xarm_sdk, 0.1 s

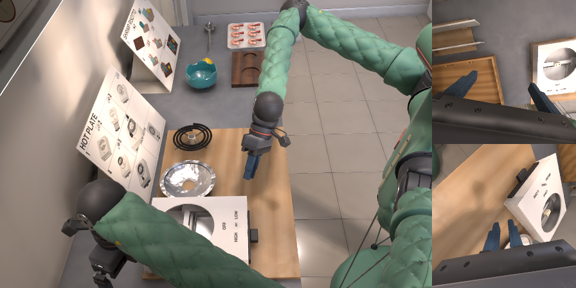R 539 217 101, 9 56 -83, 11 82 56, 18. L 608 705 287, 0 0 -100, 0 -100 0, 110. Camera 210 1043 1053, 34 -65 -68, -91 -40 -7
right.set_servo_cartesian([539.5, 216.7, 101.4, 145.8, 0.5, 171.7])
right.set_gripper_position(140)
left.set_servo_cartesian([608.2, 705.1, 286.6, 179.9, 0.0, 0.0])
left.set_gripper_position(850)

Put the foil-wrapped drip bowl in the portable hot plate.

right.set_servo_cartesian([582.9, 183.0, 93.6, 134.8, 0.3, 162.1])
left.set_servo_cartesian([608.1, 705.0, 286.7, 180.0, 0.0, 0.0])
